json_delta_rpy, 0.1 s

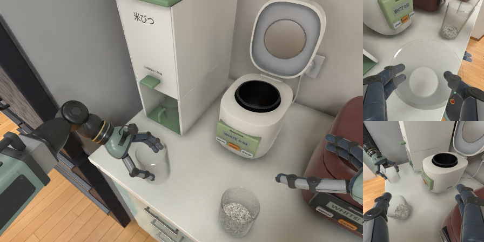R 671 -202 236, 29 80 -52, 93 -36 -3, 126, tips 0 -75 146, 12 74 147, -12 74 147. L 557 139 79, 35 -62 -70, -87 -49 1, 77, tips 0 50 145, 12 -45 147, -12 -44 147. Camera 338 -159 637, 51 43 -74, 59 -80 -6

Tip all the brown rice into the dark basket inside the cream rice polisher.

{"left": {"position": {"x": -1.0, "y": 0.0, "z": -3.4}, "grip": 0.49}}
